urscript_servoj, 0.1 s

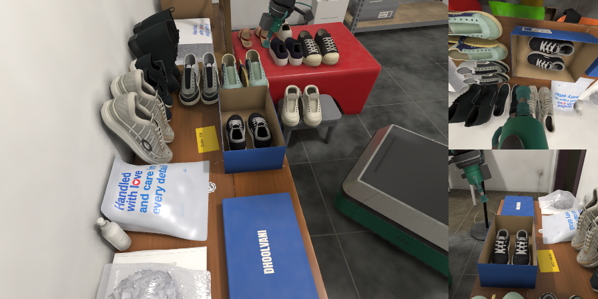R joints -26 88 63 63 2 -70 142, 644 296 723, 25 17 -95, -88 46 -15, 40. Torso joints 432. Camera 238 917 1101, 46 -46 -76, -75 -66 -6
servoj([-0.4511, 1.5284, 0.063, 0.063, 0.0427, -1.2255, 2.4755])
rq_move(0)
set_torso([0.432])

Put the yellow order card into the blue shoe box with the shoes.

servoj([-0.4818, 1.4921, 0.067, 0.067, 0.0253, -1.1027, 2.3657])
